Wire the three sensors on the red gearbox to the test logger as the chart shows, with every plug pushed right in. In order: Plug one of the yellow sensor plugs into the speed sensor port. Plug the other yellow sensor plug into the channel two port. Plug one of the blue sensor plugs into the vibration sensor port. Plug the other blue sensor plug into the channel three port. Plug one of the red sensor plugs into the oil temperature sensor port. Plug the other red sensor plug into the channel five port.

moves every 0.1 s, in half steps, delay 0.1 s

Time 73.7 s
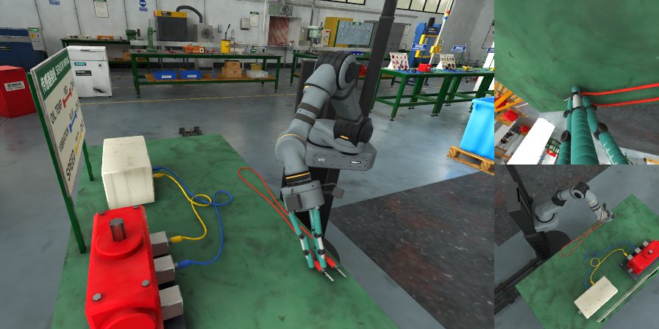C527 R555631373528582450460557572019e560524437

hold
hold
hold
hold
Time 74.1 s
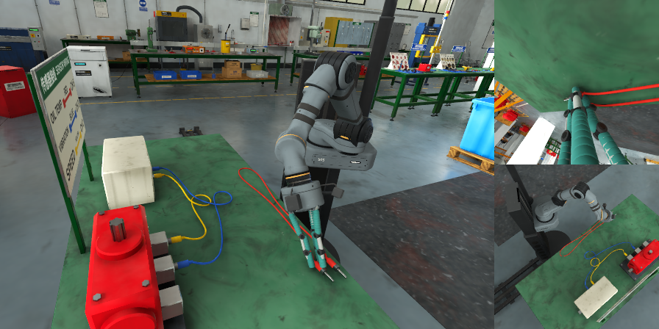C527 R554631373528582450460557572017e560525437

R499488498
R495474497500502500500
R487458493503510500500
R476448486505520503500
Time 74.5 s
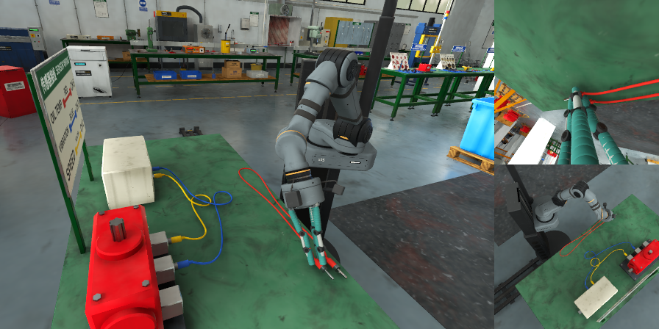C527 R553626373526583450462556574017e562521439

R465454482509532505500
R457466478511540504500
R449474472511546504500
R442480470510548502500
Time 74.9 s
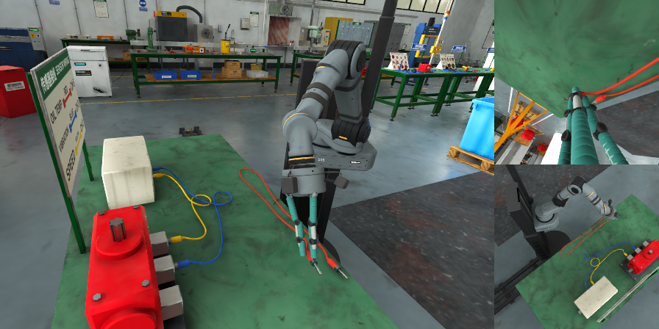C527 R544618368510587452483549586017e566517440

R441484468508550501500
R441490468507550502500
R439492469504550502500
R441494471503550500500
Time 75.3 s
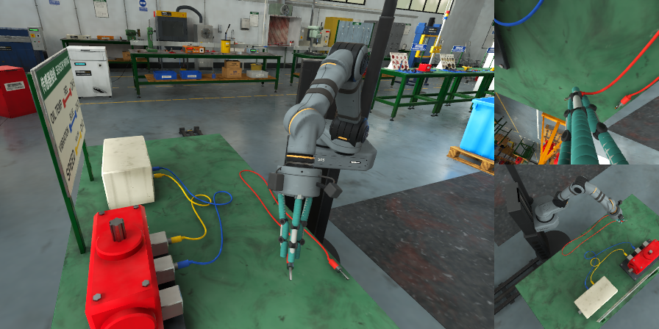C527 R531615361493590458516543589017e566520435

R442494472500550500500
R442496472497550503500
R443496471495550504500
R442496472494548505500
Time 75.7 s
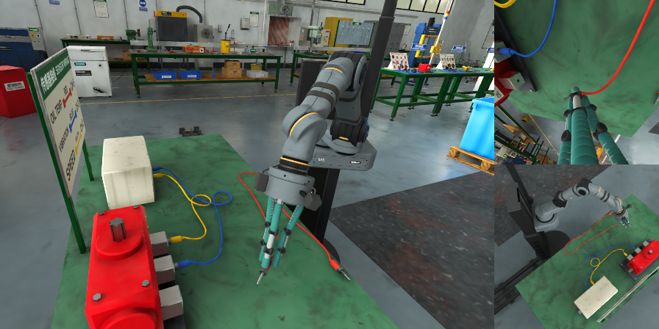C527 R518614355478590463547543577017e564526429

R442498472492548506500
R443500474491550508500
R446504474492548509500
R446510474490546510500
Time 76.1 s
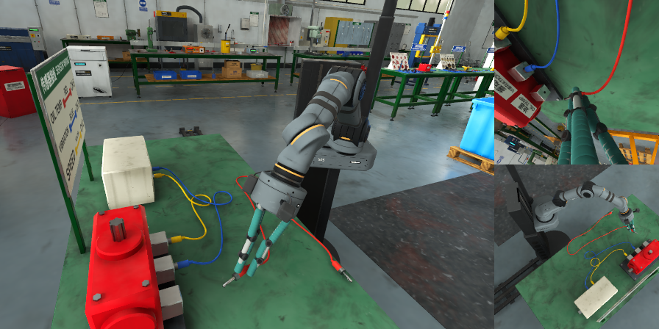C527 R506614349461587470569549553017e563535421

R446520477493540511500
R451526480495532509500
R463528483
R476524489498504501500
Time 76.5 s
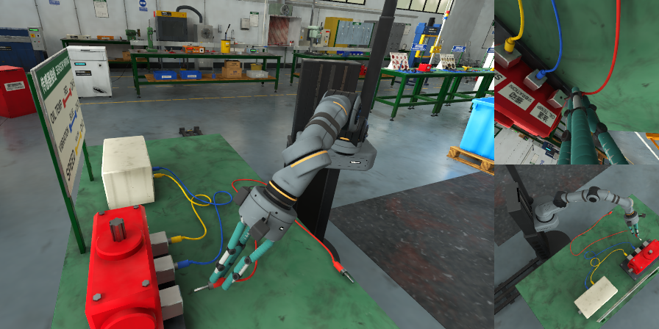C527 R495619345450584477576555535017e559547413

R488512494
hold
hold
hold
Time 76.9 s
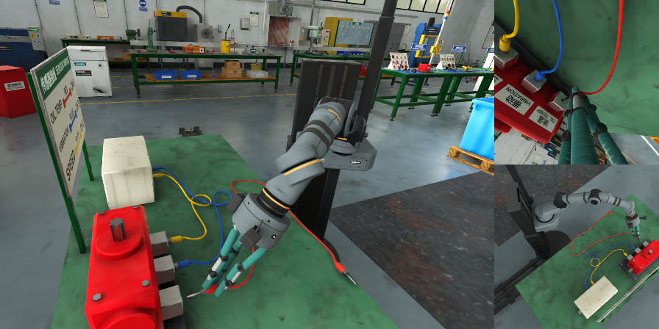C527 R494620344450584477576555535017e558549413

hold
hold
hold
hold
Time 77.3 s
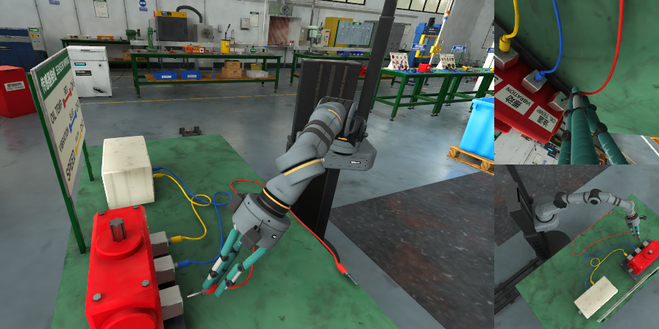C527 R494620344450584477576555535017e558549413

hold
hold
hold
hold
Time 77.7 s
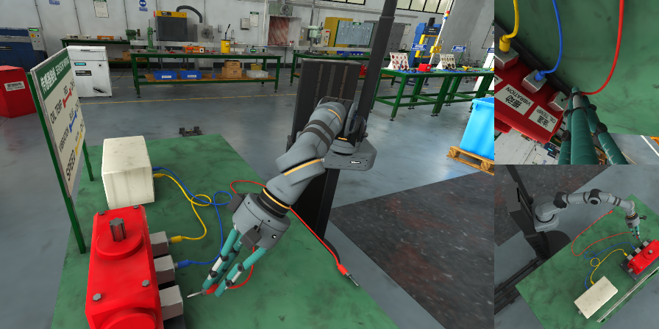C527 R494620344450584477576555535017e558549413

hold
hold
hold
hold
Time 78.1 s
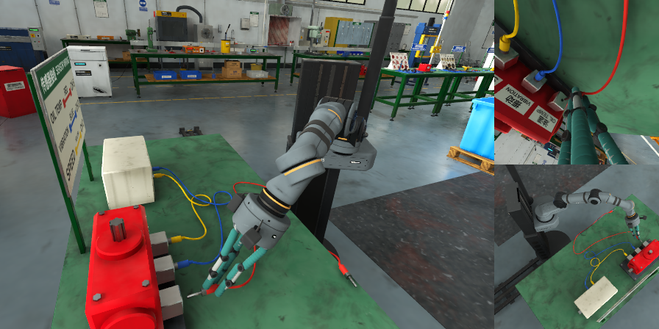C527 R494620344450584477576555535017e558549413

hold
hold
hold
hold
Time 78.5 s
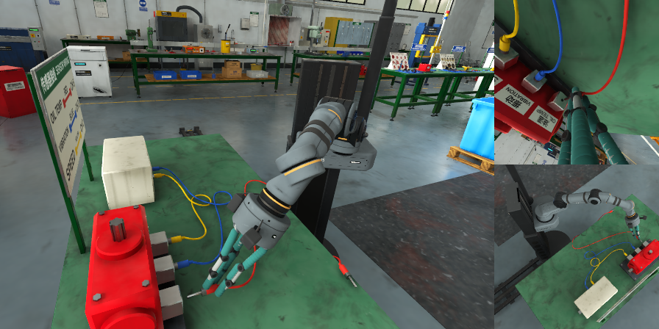C527 R494620344450584477576555535017e558549413

hold
hold
hold
hold
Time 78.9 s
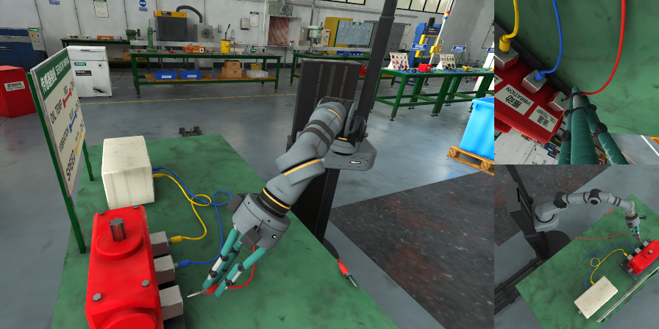C527 R494620344450584477576555535017e558549413

hold
hold
hold
hold
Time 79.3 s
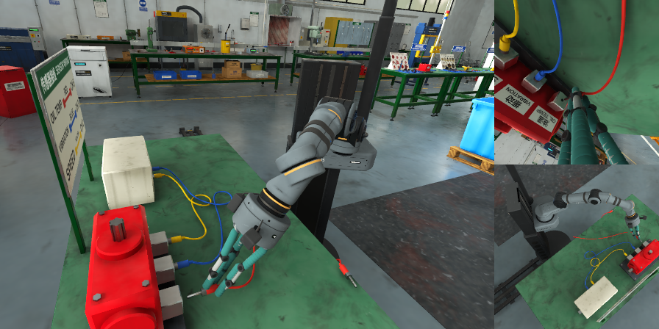C527 R494620344450584477576555535017e558549413

hold
hold
hold
hold
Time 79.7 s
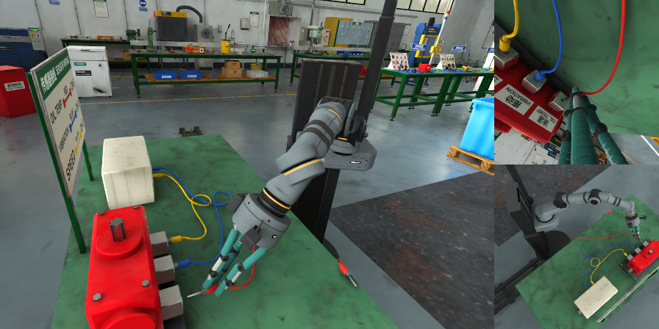C527 R494620344450584477576555535017e558549413

R497500500498502504500
R496500498496502508500
R495500497498500510500
R492498496
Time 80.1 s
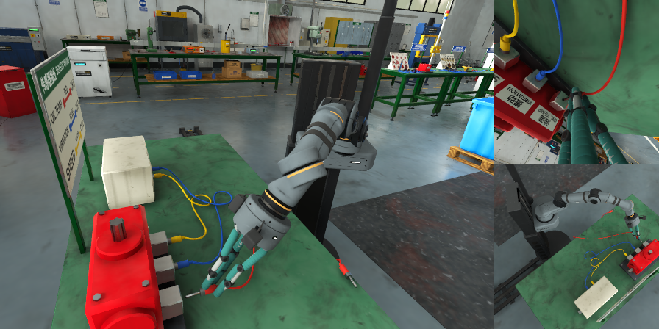C527 R493621344446581476574559533017e560550413

R489500496
R489502496
R492502496
R492498496500500497500
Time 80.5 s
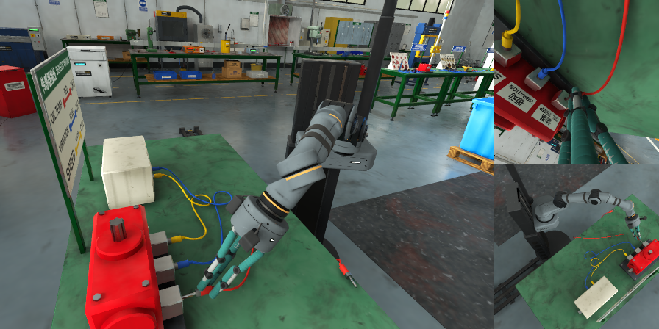C527 R491621343446581476574559533017e558551412

R488498494
R485500494502500496500
R489500496502500496500
R491500495502500496500
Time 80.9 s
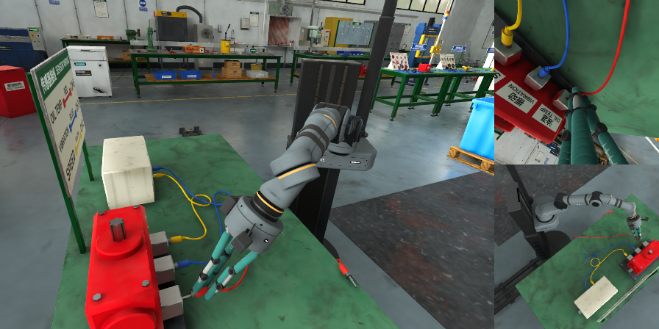C527 R489620342449583477575556534017e554553411

R492502496500500497500
hold
hold
R497500500
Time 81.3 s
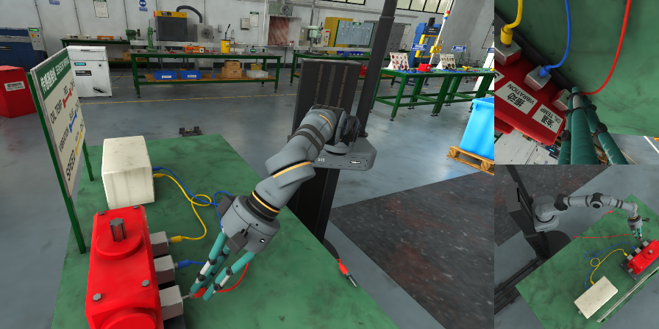C527 R488620342450584478576555534017e552554411

R500500500
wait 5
R499500498
R496500498502500499500
R495500497500498497500
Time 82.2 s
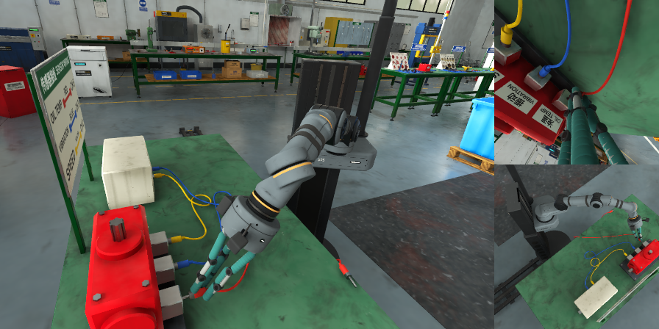C527 R488620342450584478576555534017e551554410

R492500496
R492502496
R489502493502500499500
R487500493
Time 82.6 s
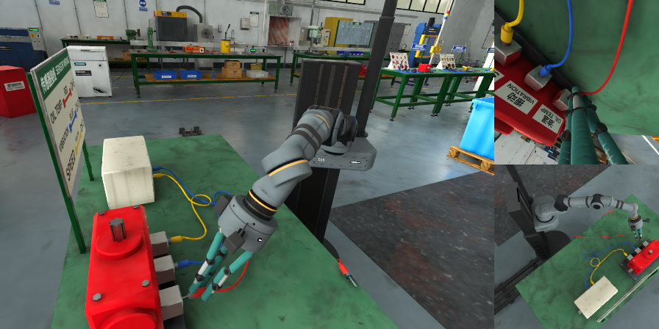C527 R487620341451584478577554535017e549556410

R481502492
R478500492
R476500489
R470500488
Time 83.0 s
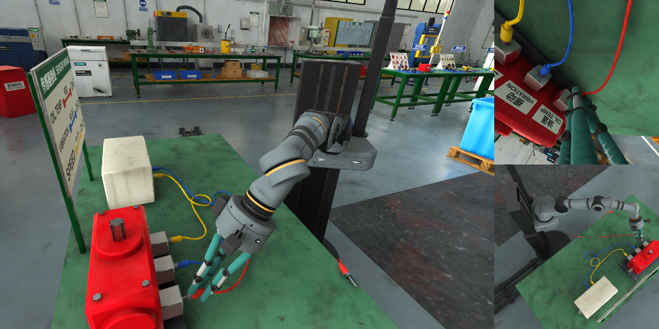C527 R487620341453586479578552535018e546558409

R467500488
R466500486
R470500488
R482500494
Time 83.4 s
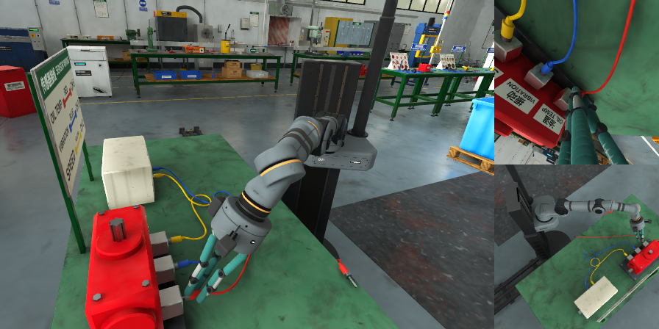C527 R484620340453586479578552535018e542563409

R494500499
R498500501
R504500502
hold
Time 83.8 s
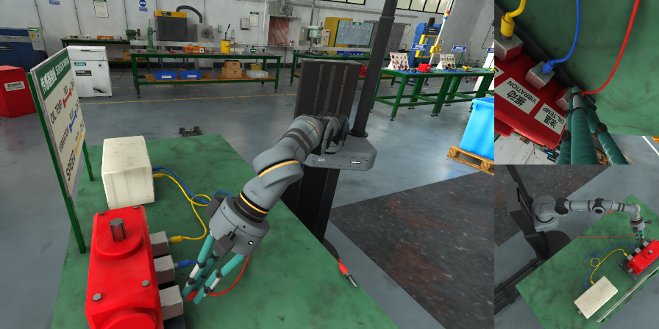C527 R484620340452585478577553535017e545559409

R505500503
hold
hold
R500500500500500500500
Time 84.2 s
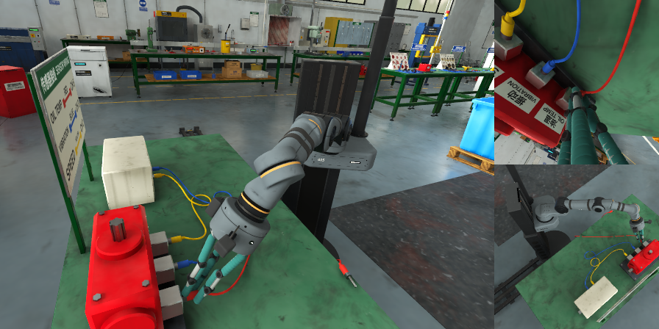C527 R484620340451584478577554535017e546558409

hold
hold
hold
hold
R501500502500500500510
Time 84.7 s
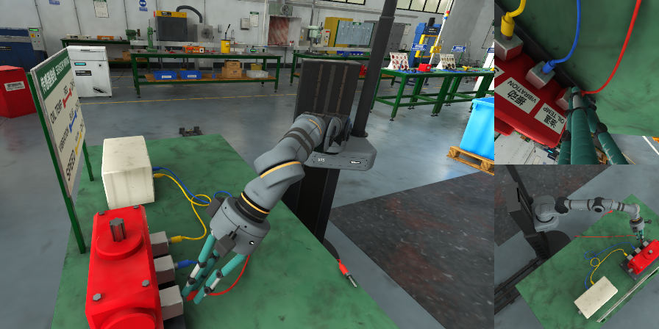C527 R484620340451584478577554535017e546558409

R501500502500500500508
hold
R499498498
R504492502
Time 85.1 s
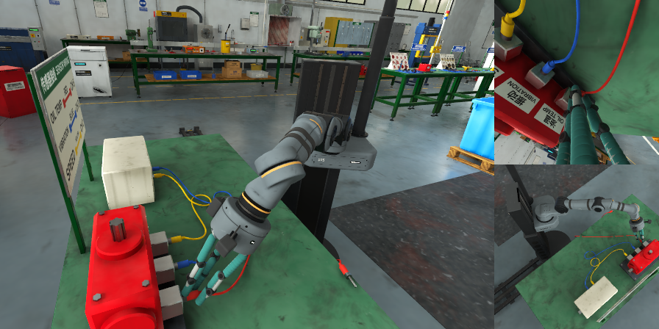C527 R484620340451584478577554535025e546558409

R512484506
R530470512500496497500
R546458522503488495500
R563456534505476493500
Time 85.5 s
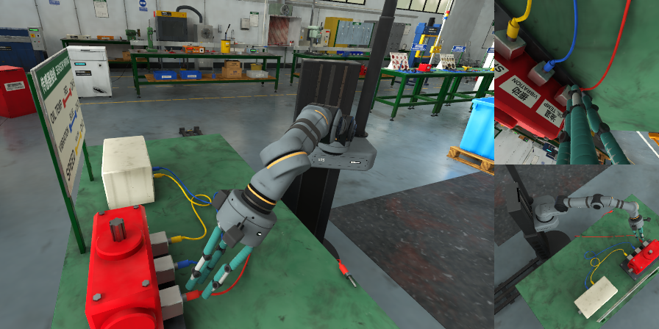C527 R490614342454585476576552539026e551548413

R582466544507462489500
R595478552510452487500
R601490555511450488500
R602498556511448491500
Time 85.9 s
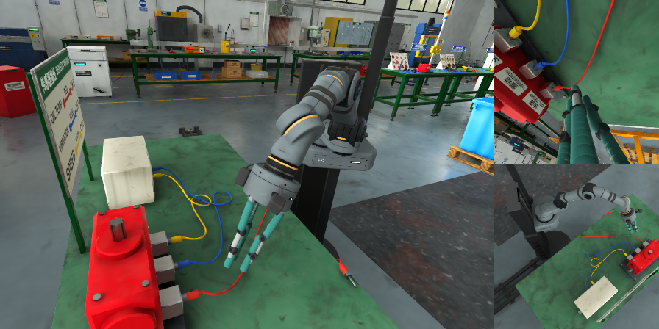C527 R509608353469589467562545564026e562528426

R605502557508448494500
R606504558505448496500
R606504558502448499500
R606504558497446500500
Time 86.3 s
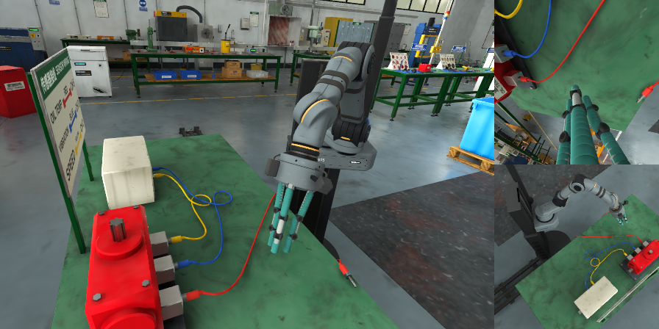C527 R532608366484590459532544584026e573515440

R605504560494446499500
R599506556492450499500e518466557
R596510549489452499500
R588518542489456496500
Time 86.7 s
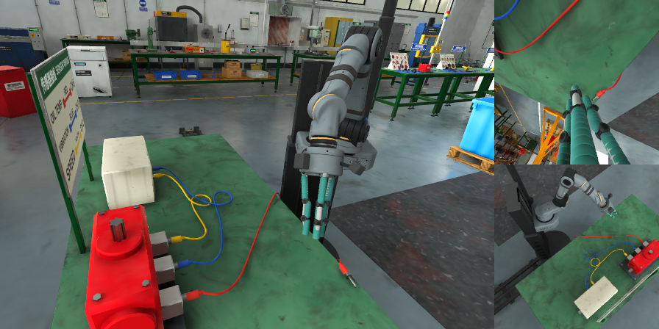C527 R554609378500586449499551586026e579508453

R583530526491462495500
R570540510492472496500
R543540496495484497500
R518532488499494498500
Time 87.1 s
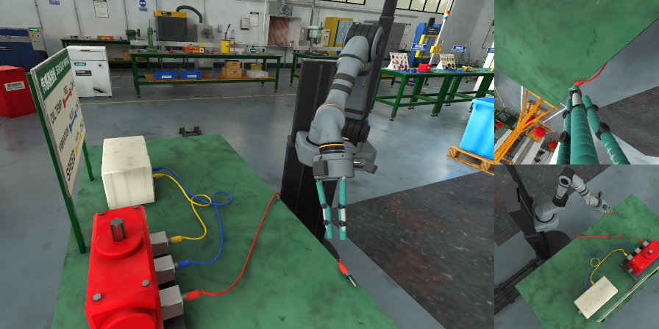C527 R568616381512582444483557580026e580509452

R504518489
hold
hold
hold
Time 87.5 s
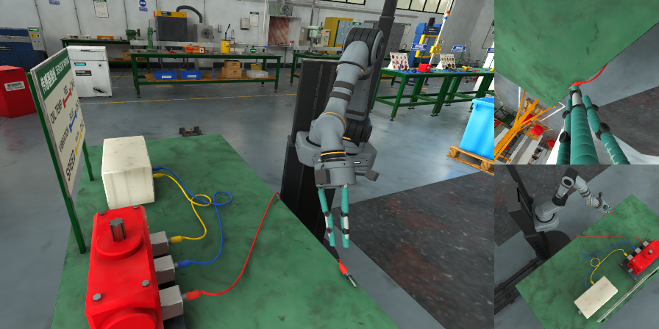C527 R569618380512582445482557580026e579510449

R502508496
R504518489
R506528479
R507536474
